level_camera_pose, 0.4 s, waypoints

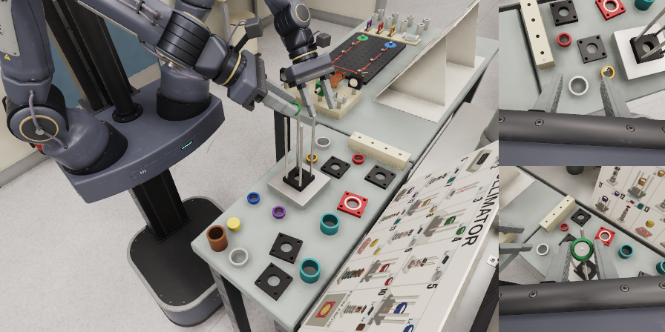R 40 383 527, 76 65 1, 1 0 -100, 29. L 133 513 680, 28 78 -56, -89 -1 -46, 48. Base. Camera 630, -7 72 69, 100 9 0
R510596382576565501501500400029 L533628420528578444411499454048 B500500500

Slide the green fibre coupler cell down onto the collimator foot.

R514597382576564501501500400000
